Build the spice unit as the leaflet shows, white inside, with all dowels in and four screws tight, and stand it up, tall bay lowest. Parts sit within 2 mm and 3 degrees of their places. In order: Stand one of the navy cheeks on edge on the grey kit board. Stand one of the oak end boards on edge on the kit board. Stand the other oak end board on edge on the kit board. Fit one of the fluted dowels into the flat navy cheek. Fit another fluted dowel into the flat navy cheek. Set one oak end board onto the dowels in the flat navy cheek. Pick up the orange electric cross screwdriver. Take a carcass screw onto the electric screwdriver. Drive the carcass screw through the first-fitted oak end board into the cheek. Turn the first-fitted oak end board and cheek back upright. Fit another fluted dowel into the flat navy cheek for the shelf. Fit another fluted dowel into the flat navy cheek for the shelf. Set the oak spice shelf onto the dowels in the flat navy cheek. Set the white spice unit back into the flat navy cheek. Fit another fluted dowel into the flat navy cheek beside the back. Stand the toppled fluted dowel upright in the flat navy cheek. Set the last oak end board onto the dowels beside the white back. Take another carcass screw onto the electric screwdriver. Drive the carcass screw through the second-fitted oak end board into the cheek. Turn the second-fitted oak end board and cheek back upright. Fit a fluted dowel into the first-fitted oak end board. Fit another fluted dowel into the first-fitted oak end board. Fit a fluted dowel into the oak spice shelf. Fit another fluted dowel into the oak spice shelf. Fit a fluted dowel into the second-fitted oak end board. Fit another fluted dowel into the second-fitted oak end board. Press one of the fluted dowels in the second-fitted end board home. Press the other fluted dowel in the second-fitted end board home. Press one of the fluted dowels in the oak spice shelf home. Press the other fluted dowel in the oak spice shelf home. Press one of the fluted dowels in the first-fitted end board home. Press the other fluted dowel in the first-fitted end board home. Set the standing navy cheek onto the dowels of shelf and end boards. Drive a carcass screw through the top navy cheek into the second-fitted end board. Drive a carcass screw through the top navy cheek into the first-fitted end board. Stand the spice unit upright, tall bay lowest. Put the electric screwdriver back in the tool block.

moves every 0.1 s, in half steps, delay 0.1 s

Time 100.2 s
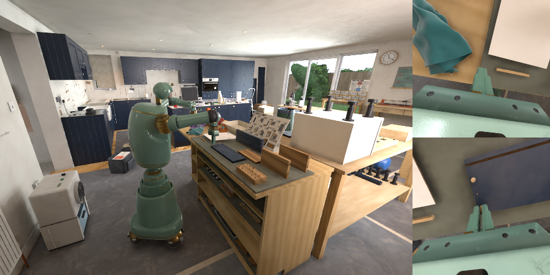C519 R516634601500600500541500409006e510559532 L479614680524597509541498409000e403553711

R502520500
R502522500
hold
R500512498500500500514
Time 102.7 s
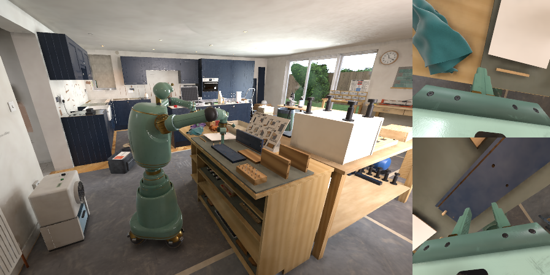C519 R535621573500600500488500401046e506551509 L479614680524597509541498409000e403553711

R565478400500556500500
R563480402498554500500
R563480404498554500500
R565480402498556500500
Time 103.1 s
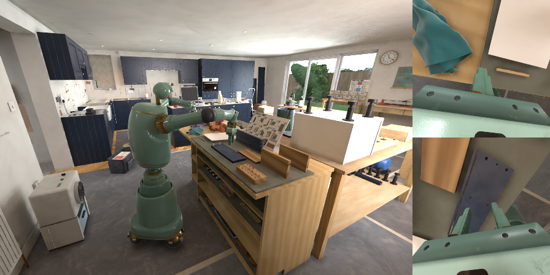C519 R549616552499600501449500414046e502550498 L479614680524597509541498409000e403553711

R565480404498554498500e493514479
R563480406500552498500e503522488
R556482414500548500500e506512502
R543488435498536500500
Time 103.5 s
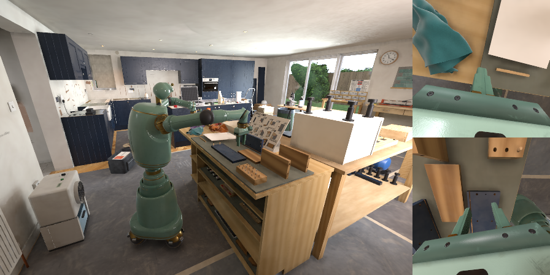C519 R563611530499600501419500442046e501553493 L479614680524597509541498409000e403553711

R529492458498524498500
R513498481498512498500
hold
R500502500
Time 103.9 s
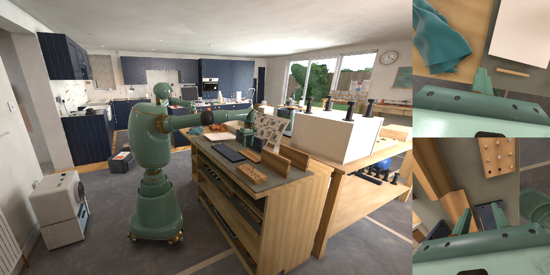C519 R570608520499600501408500460046e502553495 L479614680524597509541498409000e403553711

R500502500
hold
B502497500
B506491500
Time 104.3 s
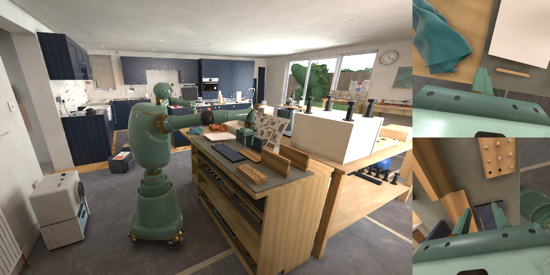C519 R570608520500600500409500459046e502553495 L479614680524597509541498409000e403553711

B510485501
B513480501
B516475501
B519471501
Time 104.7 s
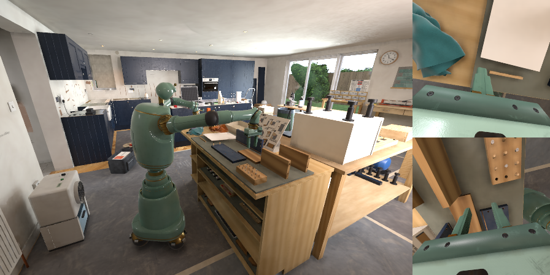C519 R577608516500600500409500459046e508553491 L487614676524597509541498409000e409553707

B521469501
B522467501
B522466501
B521468501
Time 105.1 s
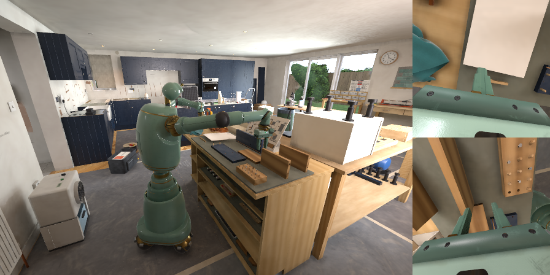C519 R592608507500600500409500459046e522553483 L501614667524597509542498409000e422553698

B519471501
B518473501
B515478501
B511483501
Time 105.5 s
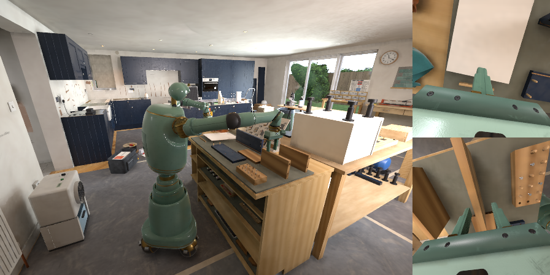C519 R605608500500600500409500459046e536553475 L513614660524597509542498409000e435553690

B507489500
hold
hold
hold
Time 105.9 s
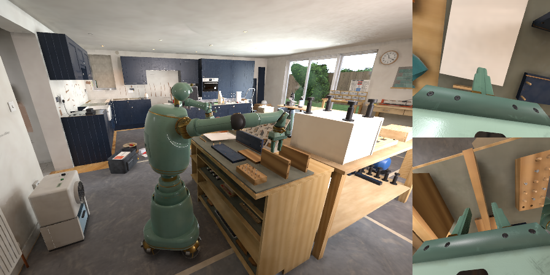C519 R608608498499600500409500459046e541553472 L517614657524597509542498409000e440553687

hold
hold
R500514498 L498502500
R500528496
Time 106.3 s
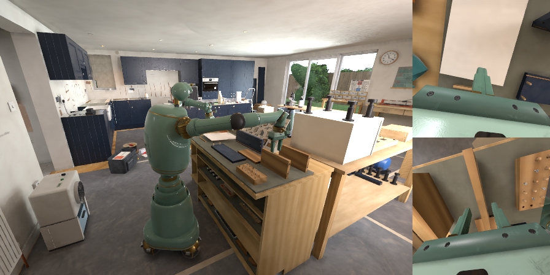C519 R608609498500600500409500459046e541553472 L516614657524597509542498409000e440553687

R500554496 L500502500
R500578496
R500584496
R500580498
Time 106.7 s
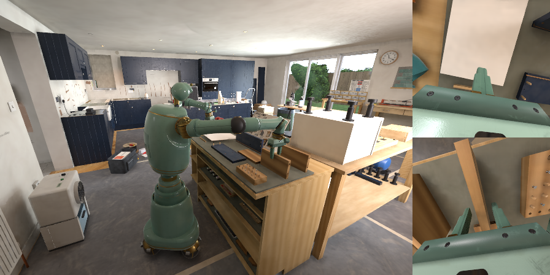C519 R609621497499600500409499459046e541558471 L516614657524597509542498409000e440553687

R498560500
R498534500
R500516500
R500506500
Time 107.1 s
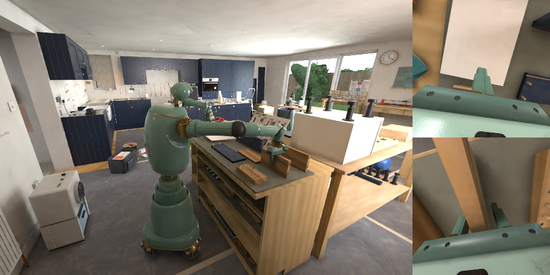C519 R608632497499600500409500459046e542564471 L516614657524597509542498409000e440553687

hold
R498502498500500500460
R498502500500500500460
R500502500500500500465
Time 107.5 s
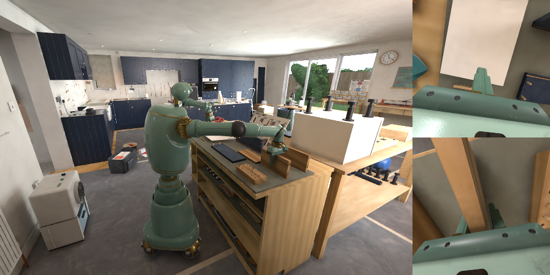C519 R609632497500600500409500459034e542564471 L516614657524597509542498409000e440553687

hold
hold
hold
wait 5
R500488498
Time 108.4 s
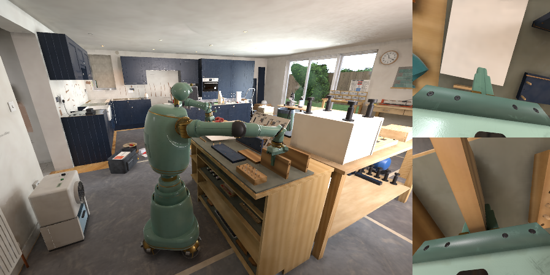C519 R609632497499600500409499458018e542564472 L516614657524597509542498409000e440553687

R500472500498498500500
R497450510494488498500
R494434522488474497500
R493426538478454496500e504454528
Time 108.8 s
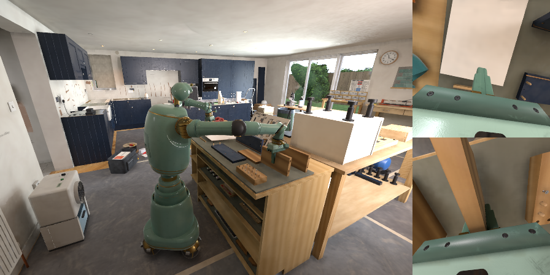C519 R609626497500600498411499455018e542561472 L517614657524597509542498409000e440553687

R492426552468434496500
R491426564462422495500
R491432568460418495500
R493446570458416493500
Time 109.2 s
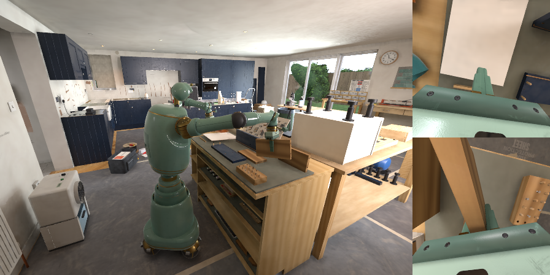C519 R608612506507598482434491426018e543552479 L516614657524597509542498409000e440553687

R495460574458414493500
R495474576460416495500
R495484576460418495500
R495490576460416493500
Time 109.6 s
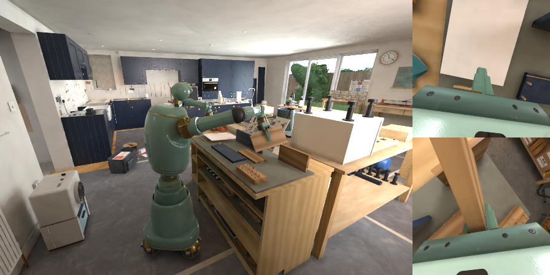C519 R607600524533587463497462408018e544548487 L516614657524597509542498409000e440553687

R494492578460416493500
R494488582458418493500e504502522
R492484582454422493500e504498528
R492478582445428488500e503494538
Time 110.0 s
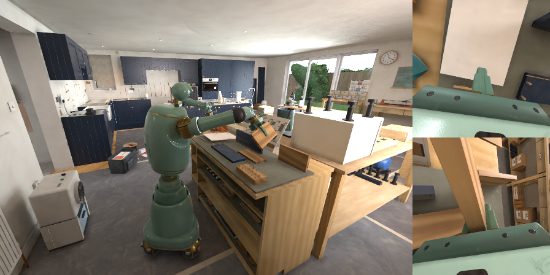C519 R606598539557575467541439433018e545549493 L516614657524597509542498409000e440553687

R492470580437436481500
R492464580434444475500
R492460582428448471500
R492456582426450469500
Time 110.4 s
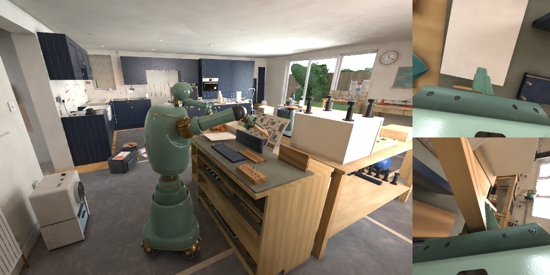C519 R605591559583551475553415502018e546547504 L516614657524597509542498409000e440553687

R490456584428450471500
R488456587428450471500e487480543
R488458587428450469500e485476535
R486458589426448469500e484472527
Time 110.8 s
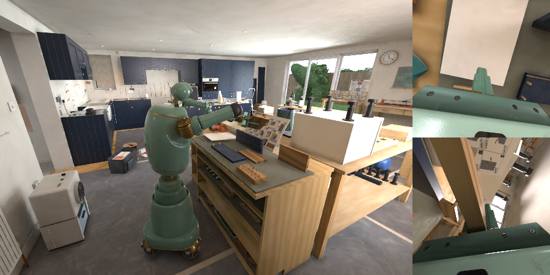C519 R603581578597520491521426563018e544545516 L516614657524597509542498409000e440553687

R486462589426448471500e487476515
R484464587430450473500e494486502
R484470577438454476500e498492494
R488474557453466481500e494484494
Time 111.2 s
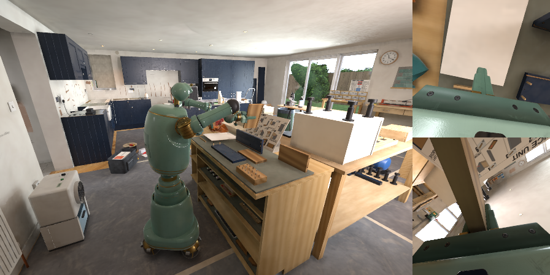C519 R601573598597502524478472593018e541541520 L516614657524597509542498409000e440553687

R491484537469476486500e496490496
R497494516486488493500e500498494
R500498502
R500498496500500500500
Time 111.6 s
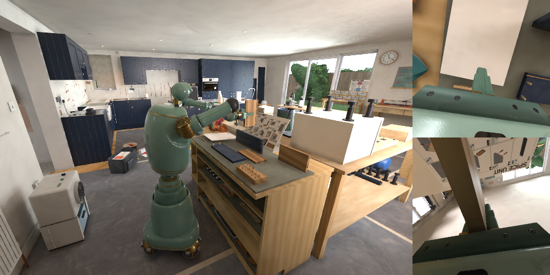C519 R599569608591500542458500591018e541539519 L516614657524597509542498409000e440553687

hold
hold
hold
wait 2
R498500498
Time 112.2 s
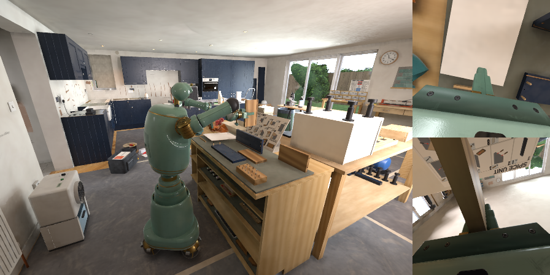C519 R599569608591500542458500591018e541539519 L516614657524597509542498409000e440553687

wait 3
B495502500
B486506500
B476510500
B467514501
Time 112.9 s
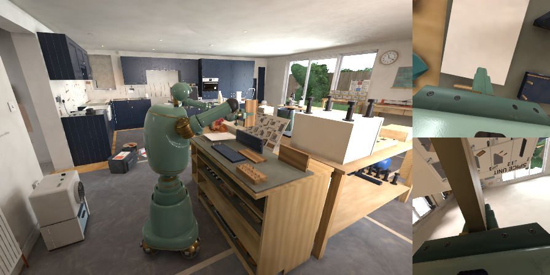C519 R597569607591501542458500591018e538539519 L514614657524597509542498409000e437553687

B459518501
B454520500
B449522500
B446523501
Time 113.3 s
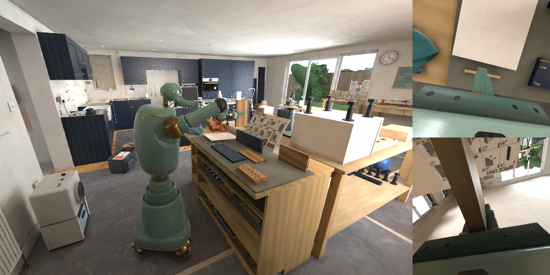C519 R577569607591500542458500591018e519539519 L495614657524597509542498409000e418553686

B444524501
B446523501
B450521500
B455520500
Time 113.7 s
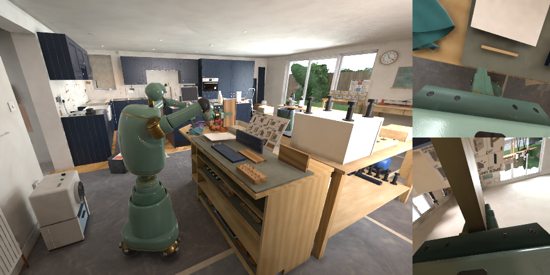C519 R551568607591500542458500591018e494539518 L468614657524597509542498409000e392553686

B461517500
B469513501
B479509501
B489505500
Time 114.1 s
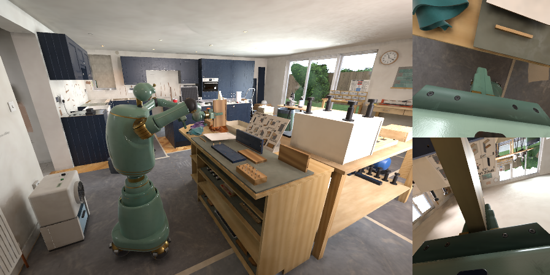C519 R532568607591500542458500591018e475539518 L449614656524597509543498410000e373553685

hold
hold
R500502498
hold
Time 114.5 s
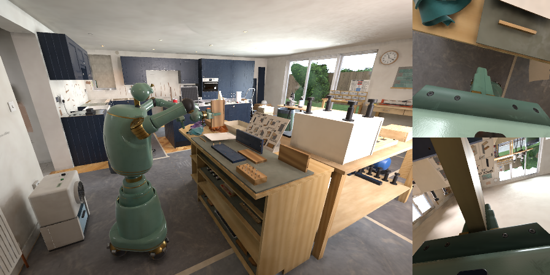C519 R530569607591500542458500591018e472539518 L447614656524597509543498410000e370553685

hold
hold
R498514500
R498532500
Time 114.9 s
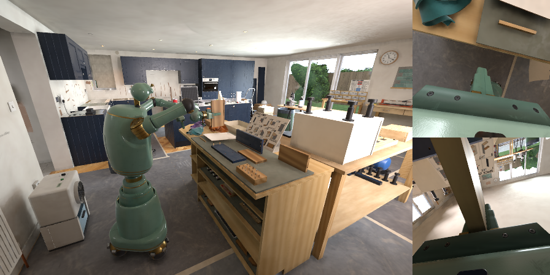C519 R530569606591500542458500591018e472539518 L447614656524597509543498410000e370553685

R500560502e522552504 L498502500
R502578502e524570508
R502592500e517564511
R498592500502500500500
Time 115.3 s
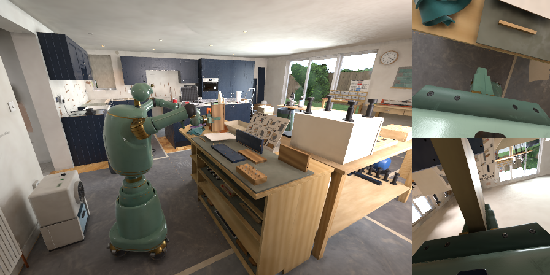C519 R530580607591500542458500591018e476549519 L447614656524597509543498410000e370553685

R496582502
R500566502
R498542500
R498524498 L498502498
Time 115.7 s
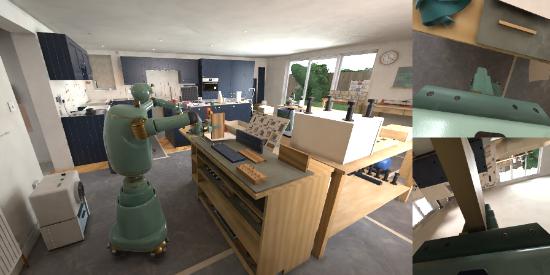C519 R530598607591500542458500591018e477560522 L447614656524597509543498410000e370553685

R498510498
R498504500
hold
hold
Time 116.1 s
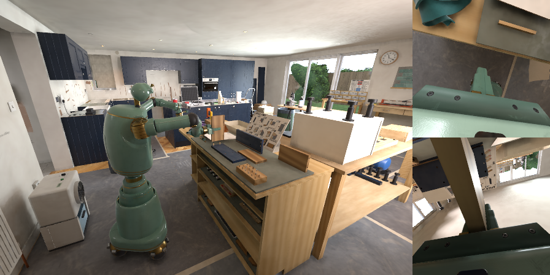C519 R530601607591500542458500591018e478563523 L447614656524597509543498410000e370553685

hold
hold
hold
R496500500
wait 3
R500508498
R500514498
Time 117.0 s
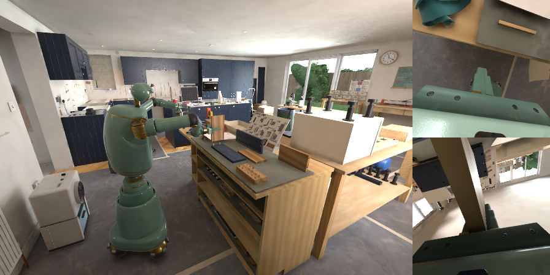C519 R530601607591500542458500591018e478563523 L447614656524597509543498410000e370553685

R498516498
R498514498
hold
hold
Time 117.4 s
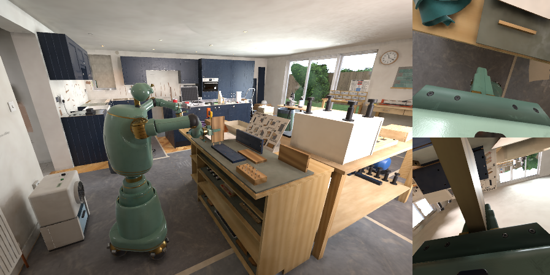C519 R530604607591500542458500591018e478565523 L447614656524597509543498410000e370553685

R498502500
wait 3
R498506498
R498512498498500498500
R500514500
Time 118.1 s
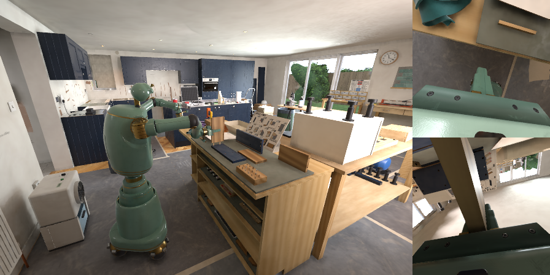C519 R530604607591500542458500591018e478565523 L447614656524597509543498410000e370553685

R498514500
R498514500
R498514498
R500518498
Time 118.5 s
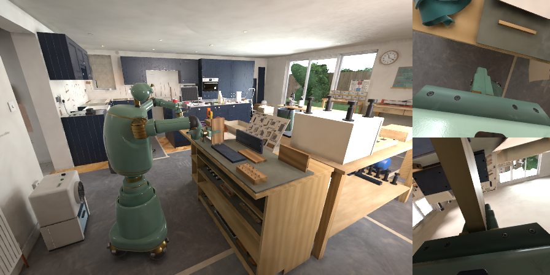C519 R530607607591500542458501591018e478567524 L447614656524597509543498410000e370553685

R500522500
R500526500
R500528500e502528498
hold
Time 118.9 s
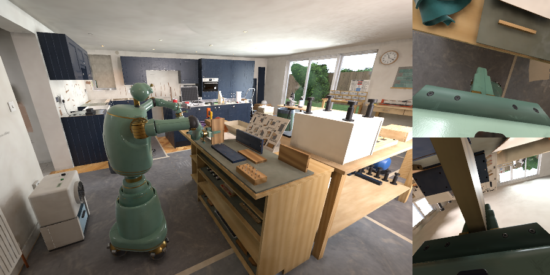C519 R530607607591500542458500591018e478568524 L447614656524597509543498410000e370553685

hold
hold
hold
hold
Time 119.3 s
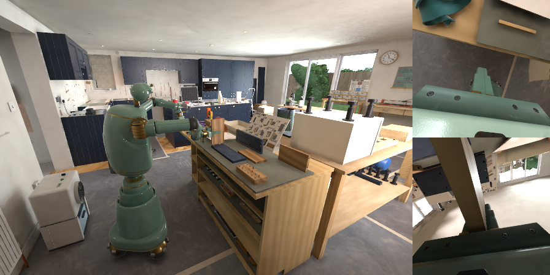C519 R530608607591500542458500591018e478570523 L447614656524597509542498409000e371553685

hold
hold
R498528500
R498532500
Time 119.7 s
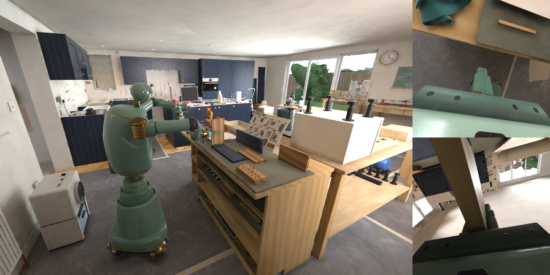C519 R530608607591499542458500591018e478570523 L447614656524597509543498410000e370553685

R500534500
R500536500
R498536500
R498536500
